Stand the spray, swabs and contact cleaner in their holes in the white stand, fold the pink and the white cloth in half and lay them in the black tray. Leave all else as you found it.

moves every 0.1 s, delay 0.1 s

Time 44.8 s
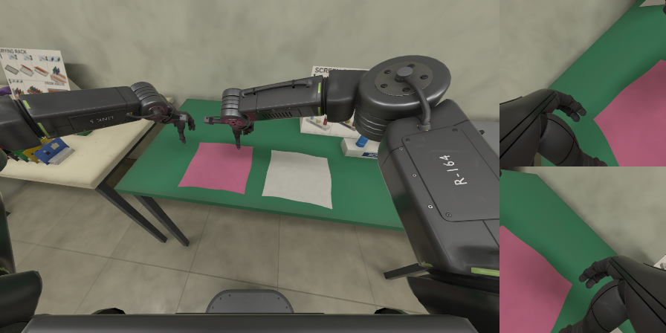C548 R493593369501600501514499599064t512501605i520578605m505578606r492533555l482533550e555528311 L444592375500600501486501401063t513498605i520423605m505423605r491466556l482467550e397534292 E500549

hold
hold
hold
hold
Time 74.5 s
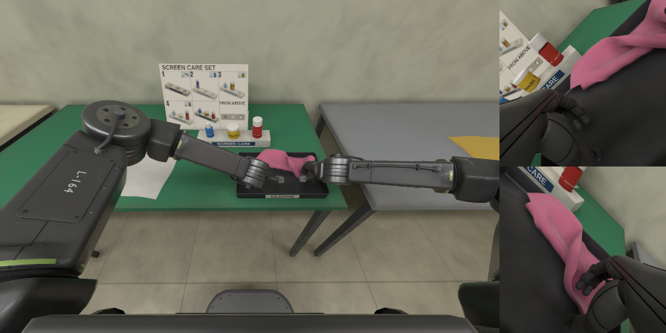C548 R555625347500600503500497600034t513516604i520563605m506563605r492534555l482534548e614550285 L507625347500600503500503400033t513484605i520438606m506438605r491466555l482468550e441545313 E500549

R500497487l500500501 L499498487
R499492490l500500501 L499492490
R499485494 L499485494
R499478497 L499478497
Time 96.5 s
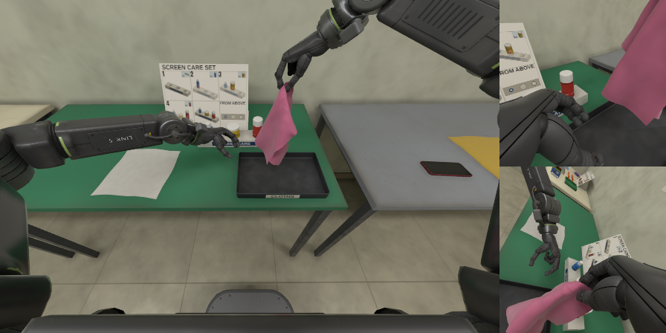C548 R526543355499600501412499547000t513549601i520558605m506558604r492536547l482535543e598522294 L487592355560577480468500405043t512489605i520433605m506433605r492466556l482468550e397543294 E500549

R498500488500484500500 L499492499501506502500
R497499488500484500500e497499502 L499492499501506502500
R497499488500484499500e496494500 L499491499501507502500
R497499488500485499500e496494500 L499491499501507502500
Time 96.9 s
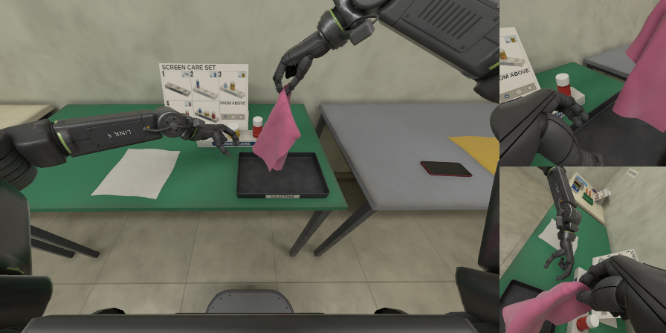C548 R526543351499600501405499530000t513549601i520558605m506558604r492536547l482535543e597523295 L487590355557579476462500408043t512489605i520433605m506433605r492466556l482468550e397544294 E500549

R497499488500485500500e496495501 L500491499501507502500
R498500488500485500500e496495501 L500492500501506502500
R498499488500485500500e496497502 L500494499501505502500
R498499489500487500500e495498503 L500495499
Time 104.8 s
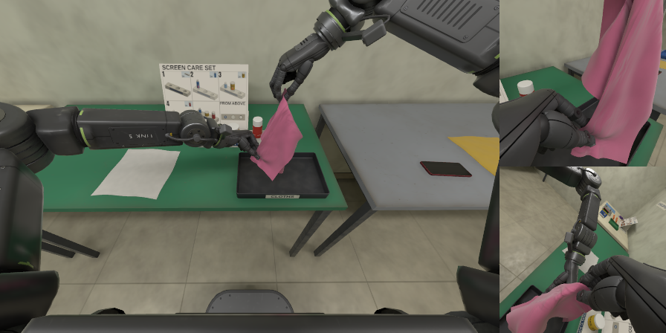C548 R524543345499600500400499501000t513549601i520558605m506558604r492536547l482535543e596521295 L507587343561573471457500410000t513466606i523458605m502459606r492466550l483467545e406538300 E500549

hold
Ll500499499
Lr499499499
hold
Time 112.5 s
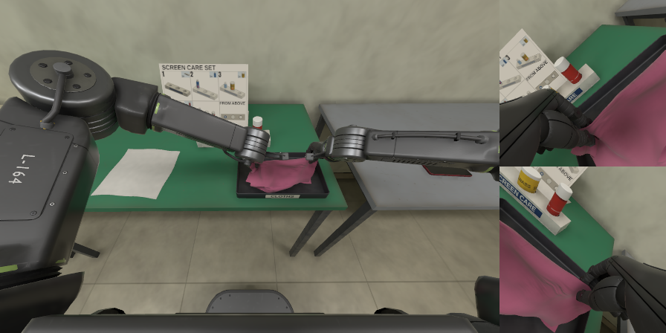C548 R554604349500600502500498600000t513548601i520558605m506558604r492536547l482535543e614536283 L507604349503600503500503400000t513466606i523458605m502460606r492464547l482465543e438528310 E500549

R499520529 L499521528e504531507
R499521528 L498521528501500500500
R499521527 L498521527
R499521525 L499521526
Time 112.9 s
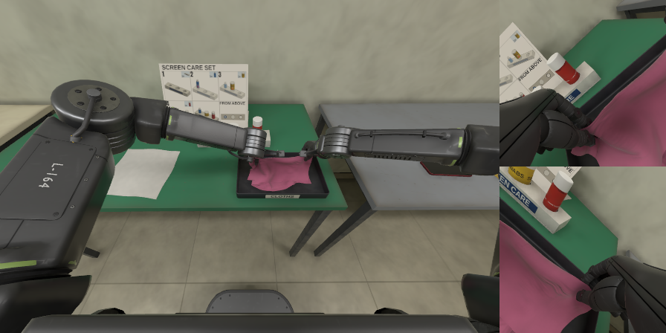C548 R554611359500600502499498600000t513548601i520558605m506558604r492536547l482535543e609539290 L507611359503600503500503400000t513466606i523458605m502460606r492464547l482465543e439537312 E500549

R500520524e483510517 L499521524
R499520521e483510516 L499521521
R499519519e484509514 L499520519
R499518515 L499518515
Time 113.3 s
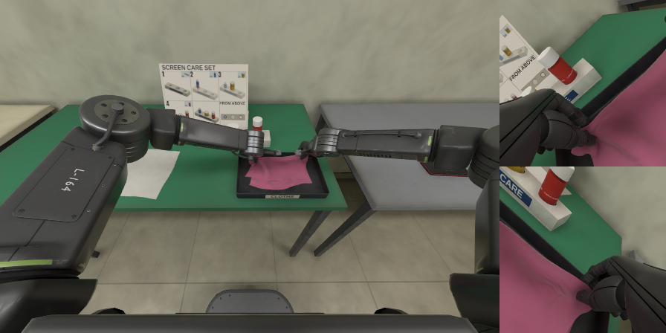C548 R554619368500600502499498600000t513548601i520558605m506558604r492536547l482535543e603542295 L507619368503600503500503400000t513466606i523458605m502460606r492464547l482465543e443544313 E500549

R499515512 L499516512
R499510507 L499510507
hold
hold
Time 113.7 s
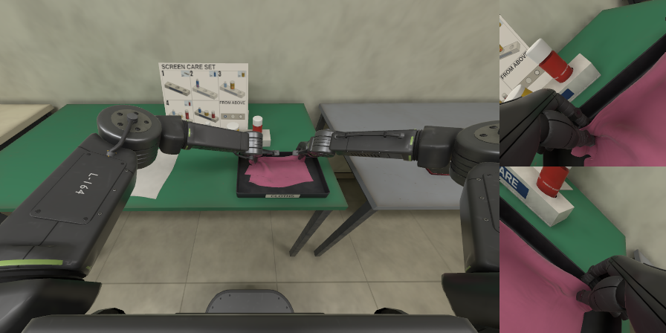C548 R554623372500600502499498600000t513548601i520558605m505557604r492536547l482535543e600545298 L507623373503600503500503400000t513466606i523458605m502460606r492464547l482465543e445548314 E500549

hold
hold
hold
R500501497t501506497i499494498 L500499497t502479492i495508496m503507495
R500500494499501500500t500493502i500496500m500498500r500500502l500500501 L500498493t501493497i497501499m503498498r500500501l501501503
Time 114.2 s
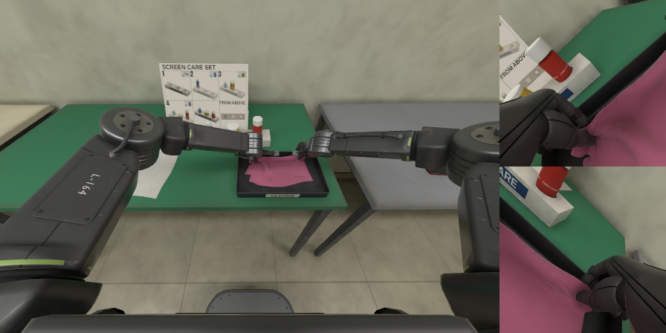C548 R554623373500600503500497600000t513548601i520557605m505556604r492536547l482535543e600545299 L507624373503600503500503400000t513466606i523458605m502460605r492464547l482465543e446548314 E500549

R500500493t500480503i500499500m500500501r500497505l500499503 L500498492t500508499i498489501m501487500r500501505l501502506
R499498493t500477503i500501500m500501501r500497506l501498504 L500497492t499515499i498486500m500485500r500502508
Rt500478502r500498506l500499503 Lt498516499i498486499m500485500
R499497496t499488500 L499497496t499509499i499492499m501493500l500500502
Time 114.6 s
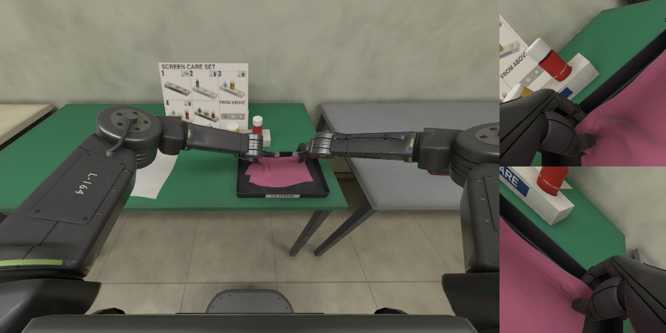C548 R554624371500600503500497600011t513533604i520556605m505557605r492534551l482534546e601545297 L507623371503600503500503400009t513471605i521449606m505449605r492466552l483467548e445547313 E500549

R499497498l500500501 L499497498t500503500i500498500m500498500
R499496499l500500501 L499496499
R499490499l500500501 L499491500
R499484499l500500501 L499485499
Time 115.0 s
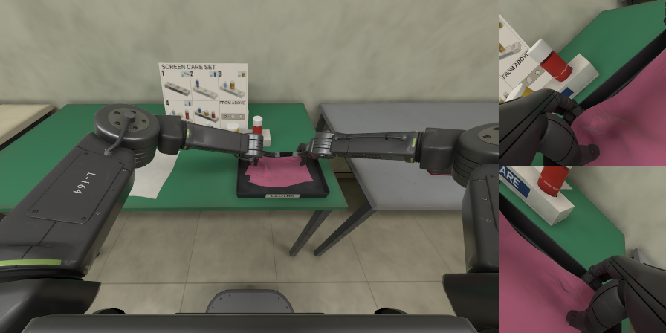C548 R554623370500600502501498600024t512521604i520558605m505558605r492533555l482534548e601545297 L507623370503600503500503400025t513480604i520442606m505442605r492466555l482467550e444547314 E500549

R499479495l501499502 L500479495499500500500
R498478490 L502478489499500501500
R498484483499500499500 L504484482
R497491477e507491493 L506491477499500502500
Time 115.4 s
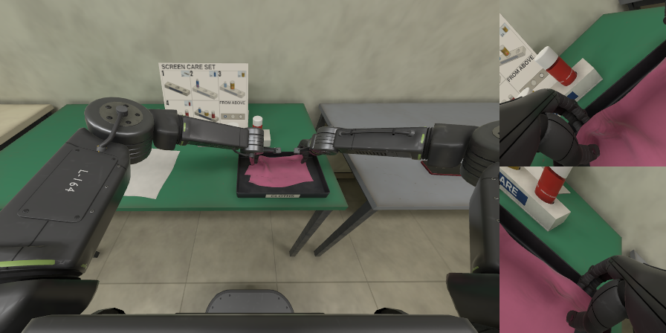C548 R554617369500600503500497600024t512521604i520558605m505558605r492533555l482533550e603542296 L507617369503600503500503400025t513480605i520442606m505442605r492466555l482467550e443543313 E500549

R497498476498500500500e506494494 L506498476
R497500479e505496495 L505500479499500502500
R498501486e505501496
L501500493
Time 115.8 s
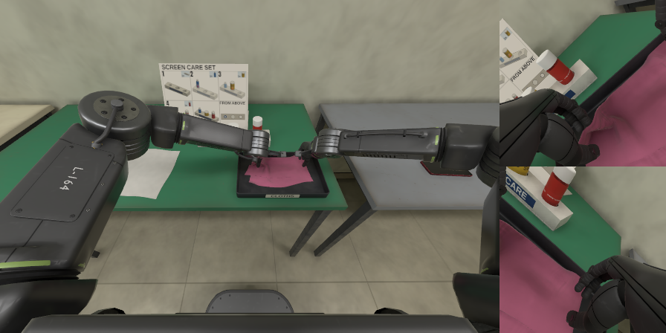C548 R553616362500600501501499600024t512521604i520558605m505558605r492533555l482533550e605540293 L509616362501600502500502400025t513480605i520442606m505442605r492466555l482467550e444541313 E500549

hold
hold
hold
hold
R499504497t500504500i500496500m500495500 L498504498t500495500i500505500m500505500
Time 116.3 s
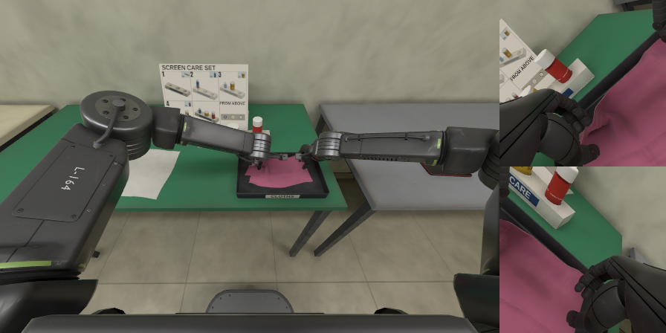C548 R553617361500600501500499600024t512521604i520558605m505558605r492533555l482533550e606541293 L510616360500600501500501400025t513480605i520442606m505442605r492466555l482467550e444541313 E500549

R499510496 L497510498499500500500
R499516495i500496500 L495517497t500497500i499502500m500501500
R499518495500499499500i500499500 L495519497t500493498i499504499m500502499e497518501
R498517496t501507498i500497499m500496498r500501499l500500499 L495519497t500499500i500501500m500501500e496521501
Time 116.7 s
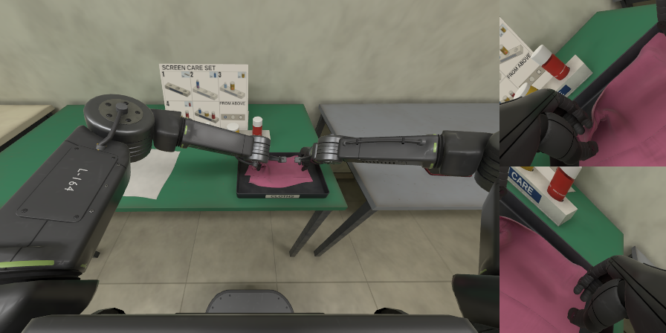C548 R553620360500600501500499600016t512525604i520554605m505553605r492533555l482533550e606542293 L509620360500600501500501400017t513475605i520446606m505445605r492466555l482467550e444543313 E500549

R498514496t500499500i500501500m500499500r500501500l500500501 L495515498e493519500
R498509497t501505499i500498500m500497499l500500499 L497510498
Rt501510497i499495499m499495498r500500498l500500498 L498505498
Rt500499501i500500501m500502501r500500501l500500501 L499501499500501500500
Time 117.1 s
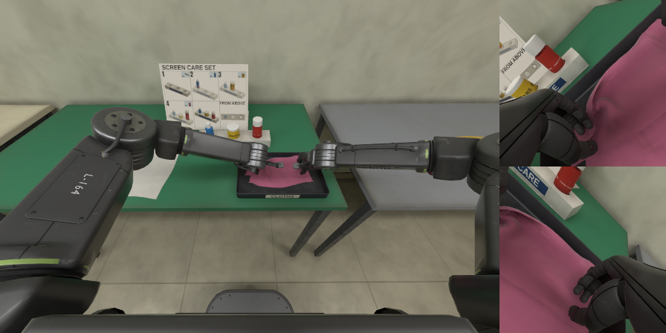C548 R553625359500600501500499600011t513528603i520553605m505550604r492534555l482533549e606545294 L508625360500600500500500400015t513474605i520448606m505447605r492466555l482467550e443548313 E500549

Ri500501501l500500501
hold
hold
R500500499 L499500499
R500501499 L499501499
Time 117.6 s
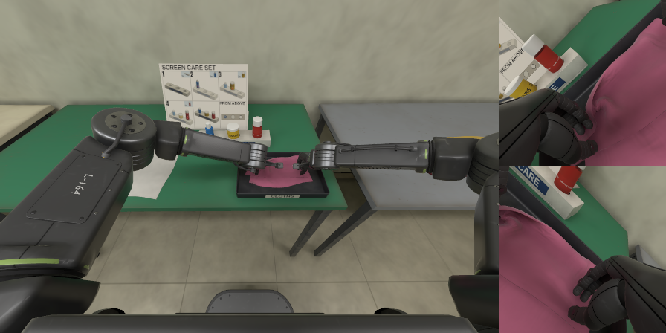C548 R553625359500600501500499600014t513526604i520553606m505553606r492534556l482533550e606545294 L508625360500600500500500400015t513474605i520448606m505447605r492466555l482467550e442549314 E500549

hold
R499500499
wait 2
L499500498
hold
Lm500501500
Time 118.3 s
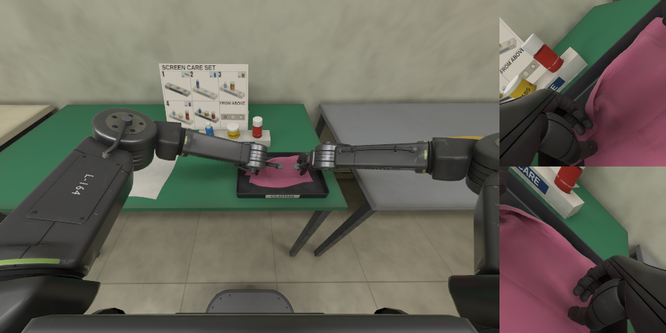C548 R553625359500600501500499600014t513526604i520553606m505553606r492534556l482533550e605546294 L508625360500600500499500400015t513474605i520448606m505447605r492466555l482467550e442549314 E500549

L499500499
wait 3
R500500498 L500500497
R500500495 L501500493m501500500
R501500493 L502500490
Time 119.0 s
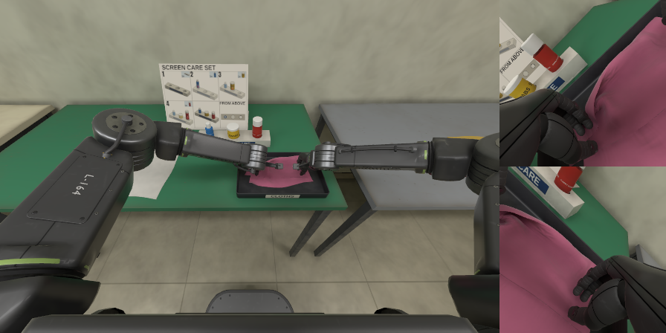C548 R553625359500600501500499600014t513526604i520553606m505553606r492534556l482533550e606546294 L508626359500600500500500400014t513474605i520448606m505448605r492466555l482467550e442549314 E500549

R501499492 L503500488
R502499491 L503500487m500499500
R502500491 L503500486
R502500491 L502500487i500500499
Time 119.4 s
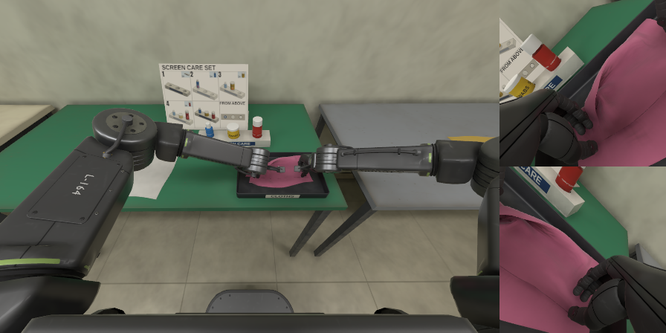C548 R553626356500600501500499600014t513526604i520553606m505553606r492534556l482533550e607546293 L509626356500600500499500400015t513474605i520447606m506447605r492466555l482467550e442549314 E500549

R501501491 L503500487m499500500
R501500492 L502500487
R501501492 L502500487
R501500493 L502500489
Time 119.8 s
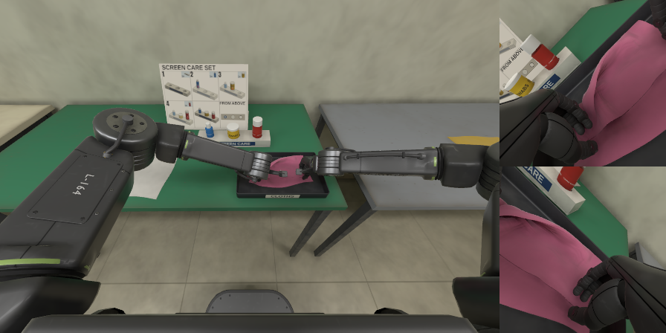C548 R554626354500600501500499600014t513526604i520553606m505553606r492534556l482533550e608546291 L510626352500600500500500400015t513474605i520448605m505446605r492466555l482467550e443549314 E500549

Li500500501m500501500
hold
Lm500502500
hold
hold
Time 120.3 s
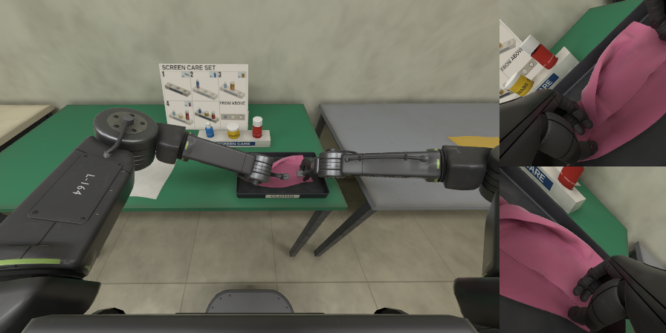C548 R554626353500600501500499600014t513526604i520553606m505553606r492534556l482533550e609547290 L511626350500600500499500400015t513474605i520447606m505447605r492466555l482467550e443549314 E500549

R499500500498500500500 L499500499498499500500i500500499
R499500500495500501500 L499499500495499500500
R499500501491500501500 L499499500492499499500
R499500501490500500500 L499500501490500499500m501500500
R499500500491500500500 L499500504491500499500
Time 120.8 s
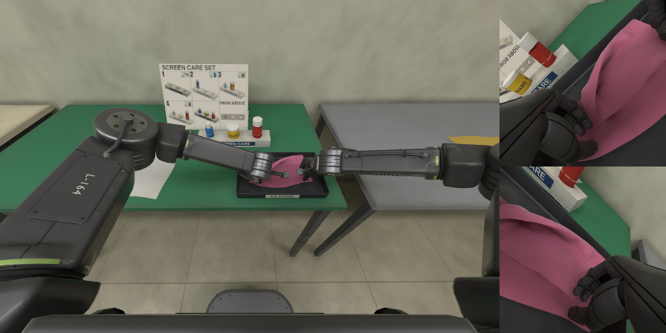C548 R554626353500600496500504600014t513526604i520553606m505553605r492534556l482533550e609546291 L511626350500600496500496400014t513474605i520447605m505448605r492466555l482467550e443549314 E500549

R499501499i501500500 L498500508494500500500i500500501
R499501499 L498501512
R499500499 L498501514m500498501
L498501515i500498501
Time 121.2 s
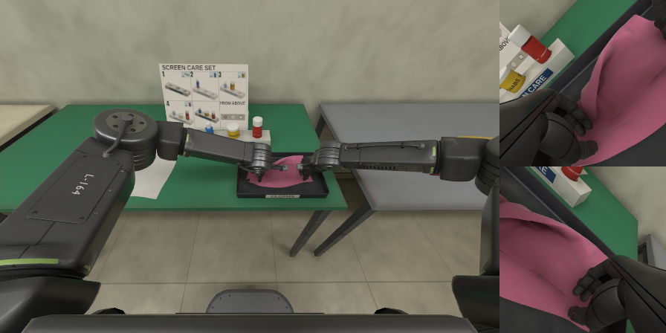C548 R555626353500599488500512599014t513526604i520552605m505553605r492534556l482533550e607544292 L511626352500599488500488401013t513474605i520449605m506449605r492466555l482467550e443549314 E500549

Ri500501500 L497502516i500496501
L496502516m500497502
Rm500500499 L496502516i501495501m500496502
L497502516i501494501m500495502
